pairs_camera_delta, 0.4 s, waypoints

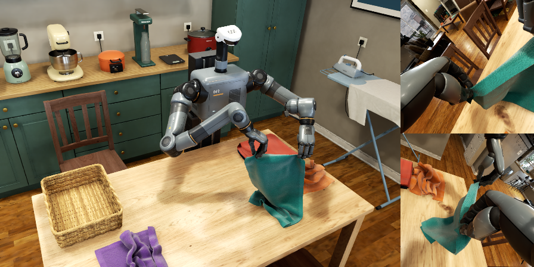R 256 85 1512, -3 85 52, 99 9 -9, 1, tips 17 35 125, 24 52 125, 6 53 126, -13 49 121. L 452 95 1505, -2 86 52, 7 -51 86, 0, tips 17 -44 122, 25 -58 122, 6 -53 127, -13 -51 121. Base. Camera 1915, 3 -85 -53

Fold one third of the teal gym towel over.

R: position x=-38 y=-15 z=-45 rotation rx=+0.6 ry=-7.8 rz=-4.4 grip=-1 thumb thumb_x=+4 thumb_y=+37 thumb_z=-18 index index_x=-2 index_y=-20 index_z=-9 middle middle_x=+0 middle_y=-14 middle_z=-7 ring ring_x=+0 ring_y=-1 ring_z=-1 | L: position x=-39 y=-35 z=-10 rotation rx=+0.6 ry=-9.7 rz=-5.6 thumb thumb_x=+4 thumb_y=-29 thumb_z=-16 index index_x=+0 index_y=+11 index_z=-4 middle middle_x=+0 middle_y=+15 middle_z=-9 ring ring_x=+0 ring_y=+0 ring_z=+0 | base forward=+0 left=+0 turn_left=+0.0
